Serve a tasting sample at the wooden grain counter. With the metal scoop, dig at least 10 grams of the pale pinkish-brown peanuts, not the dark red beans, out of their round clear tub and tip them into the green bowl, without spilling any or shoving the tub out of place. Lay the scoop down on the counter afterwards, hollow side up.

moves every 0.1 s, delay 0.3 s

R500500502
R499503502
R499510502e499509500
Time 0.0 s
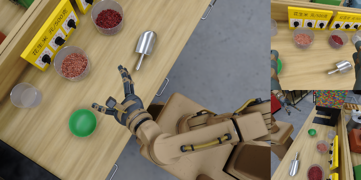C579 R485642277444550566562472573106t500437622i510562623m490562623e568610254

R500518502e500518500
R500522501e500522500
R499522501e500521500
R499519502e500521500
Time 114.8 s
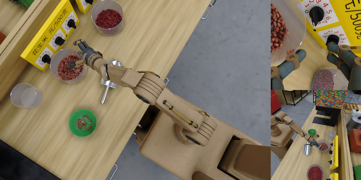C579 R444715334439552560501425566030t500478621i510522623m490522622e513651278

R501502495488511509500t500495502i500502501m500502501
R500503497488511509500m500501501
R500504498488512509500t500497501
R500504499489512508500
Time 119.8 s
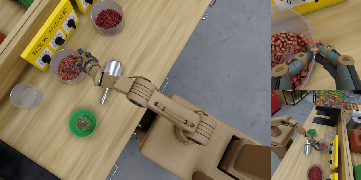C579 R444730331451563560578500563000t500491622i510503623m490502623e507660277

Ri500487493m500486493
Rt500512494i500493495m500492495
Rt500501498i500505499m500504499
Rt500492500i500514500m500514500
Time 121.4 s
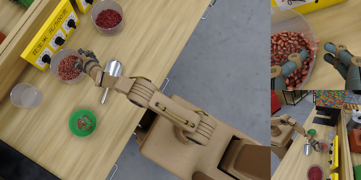C579 R445729330451563560578500563022t500481622i510518623m490518623e508658277

Rt500504500i500496500m500495500
hold
Rt500504500i500496500m500495500
Rt500504500i500496500m500495500
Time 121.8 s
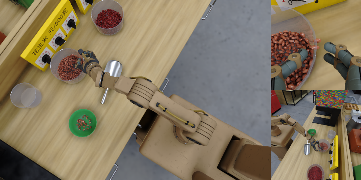C579 R445728330451563560578500563022t500481622i510518623m490518623e508657277

Rt500504500i500496500m500495500
Rt500504500i500496500m500495500
Rt500504500i500496500m500495500
Rt500504500i500496500m500495500
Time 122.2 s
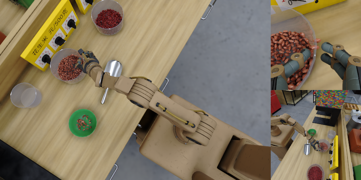C579 R445728330451563560578500563012t500486622i510514623m490512623e508657277

Rt500504500i500496500m500495500
Rt500499500i500495500m500495500
Rt500499500i500494500m500495500
Rm500499500
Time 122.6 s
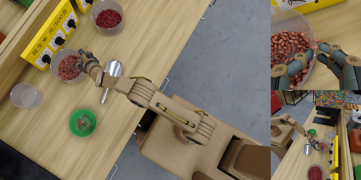C579 R445728330451563560578500563004t500490622i510510623m490507623e508657277

Ri500493499
Ri500492499m500501499
Ri500491499
Rt500504498i500497498m500496498
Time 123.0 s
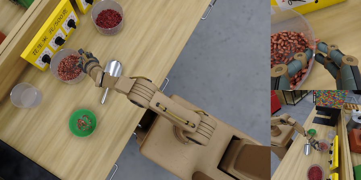C579 R445728330451563560578500563003t500489623i510508624m490504624e508657277

Rt500510496i500492496m500491497
Rt500516492i500488492m500486494
Rt500517492i500487493m500486494
Ri500487493
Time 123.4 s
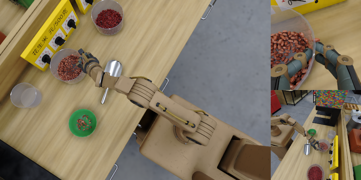C579 R445728330451563560578500563000t500489622i510504624m490504623e508657277

hold
hold
Rm500487493
Ri500488493m500488493
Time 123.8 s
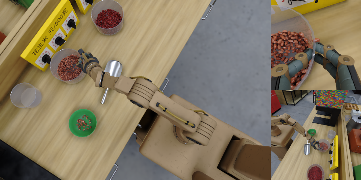C579 R445728330451563560578500563000t500491622i510503623m490502623e508657277

Rt500509495i500495496m500495496
Rt500498499i500507499m500508499
Rt500491500i500514500m500515500
Rt500490501i500515500m500516501
Rt500491501i500511501m500512501
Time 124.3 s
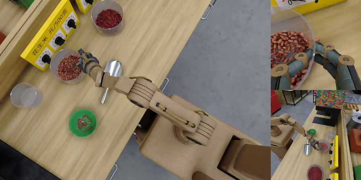C579 R445728330451563560578500563000t500491622i510503623m490502623e508657277

Rt500496501m500505501
Rt500499500i500501500
hold
R499500503
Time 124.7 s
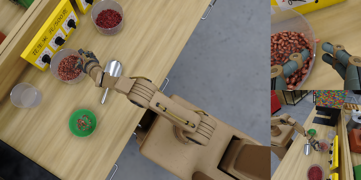C579 R445728330451563560578500563020t500482622i510517623m490517623e508657277

R497499505
R497499505
R497499505
hold
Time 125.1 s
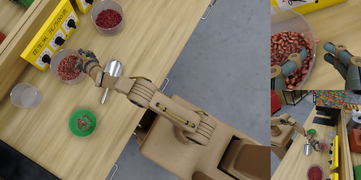C579 R445728330451563560578500563022t500481622i510518623m490518623e508658277

hold
Rm500499500
Rt500505500i500495500m500494500
hold
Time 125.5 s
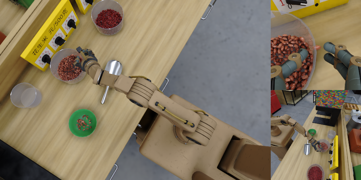C579 R443728332451563560578500563022t500481622i510518623m490518623e508659277

Rm500494500
Rt500505500i500495500m500494500
Rt500505500i500495500m500494500
Ri500495500m500494500
Rt500505500i500494500m500494500
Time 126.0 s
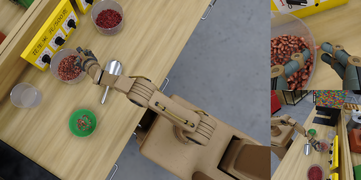C579 R443728332451563560578500563014t500485622i510514623m490513623e508659277

Rt500499500i500493499m500494499
Rt500499500i500493499m500494500
Ri500492499m500494500
Ri500492499m500499500
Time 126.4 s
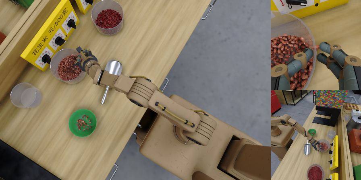C579 R443728332451563560578500563006t500489622i510512624m490507624e508659277

Ri500492499
Rt500502499m500498499
Rt500508497i500492496m500492497
Rt500514494i500487493m500487494
Rt500518491i500485491m500485492
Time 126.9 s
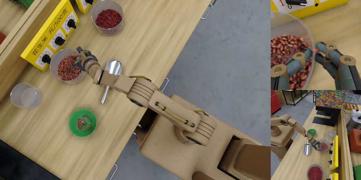C579 R443728332451563560578500563002t500488623i510506625m490503624e508659277

hold
hold
hold
hold
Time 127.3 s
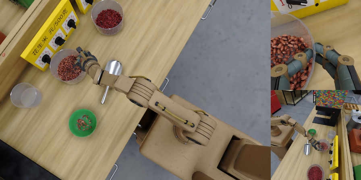C579 R443728332451563560578500563000t500490622i510502623m490501623e508659277

hold
hold
hold
hold
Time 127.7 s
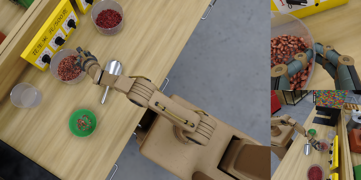C579 R443728332451563560578500563000t500490622i510502623m490501623e508659277

hold
hold
hold
hold
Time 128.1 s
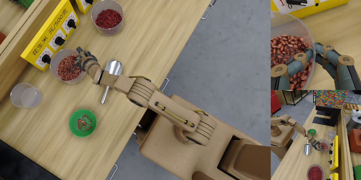C579 R443728332451563560578500563000t500490622i510502623m490501623e508659277

hold
hold
hold
hold
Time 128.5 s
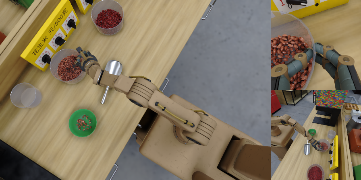C579 R443728332451563560578500563000t500490622i510502623m490501623e508659277

hold
hold
hold
hold
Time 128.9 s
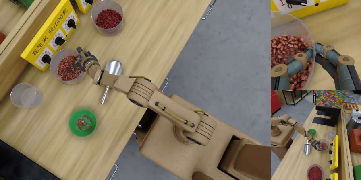C579 R443728332451563560578500563000t500490622i510502623m490501623e508659277

hold
hold
hold
hold
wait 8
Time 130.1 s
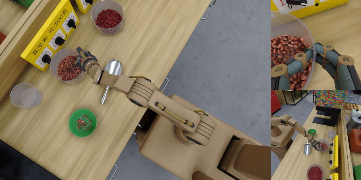C579 R443728332451563560578500563000t500490622i510502623m490501623e508659277

hold
hold
hold
R502500502
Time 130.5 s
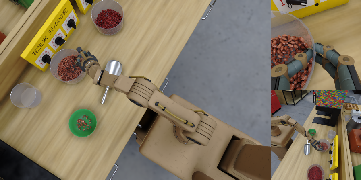C579 R443728332451563560578500563000t500490622i510502623m490501623e508659277

R504500504
R506499505
R507500506
R507500506
R506499506
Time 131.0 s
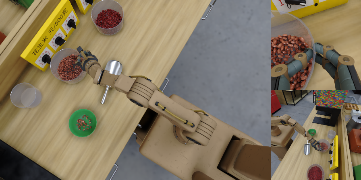C579 R444728332451563560578500563000t500490622i510502623m490501623e508659278

R505499505
R504500503
R502500502
hold
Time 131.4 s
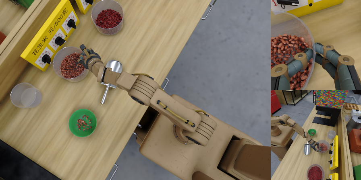C579 R447728334451563560578500563000t500490622i510502623m490501623e509658279

hold
Rt500508496i500494497m500493496
Rt500501500i500499500m500499500
Rt500499500i500501500m500501500
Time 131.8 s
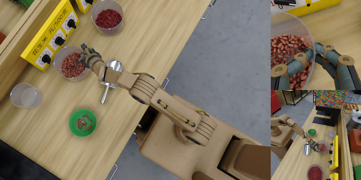C579 R448728335451563560578500563000t500489622i510503623m490502624e510658279

Rt500499500i500502500m500502500
Rt500498499i500502499m500502499
Rt500498500i500503500m500503500
Rt500491500i500511500m500512500
Rt500490500i500514500m500515500
Rt500493500i500512500
Rt500498500
Rt500501500
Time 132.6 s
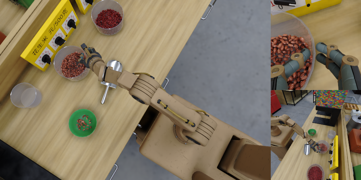C579 R448728335451563560578500563011t500483622i510509623m490509623e510658279

Rt500502500
R501497501t500499500i500503500m500503500
R502493500
R502489499t500496500i500505500m500504500
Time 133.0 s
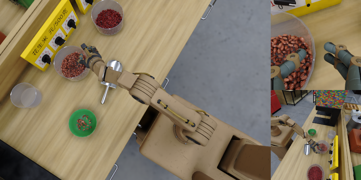C579 R448728335451563560578500563025t500479622i510519623m490519623e510658279

R503485498
R505483498500501501500t500495500i500505500m500505500
R509481499
R514479499501500502500
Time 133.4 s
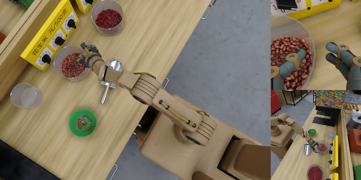C579 R448724334451563560578500563030t500477622i510522623m490522623e510655279

R521477499502500503500
R526476498502500503500
R530476497502500503500
R530479497
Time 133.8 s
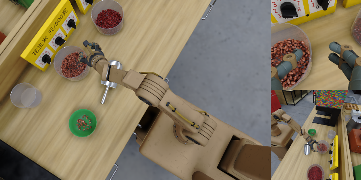C579 R453715333450561561578501563038t500473622i510526623m490526623e514647277

R527483498501500502500
R520489499
R509495500
hold
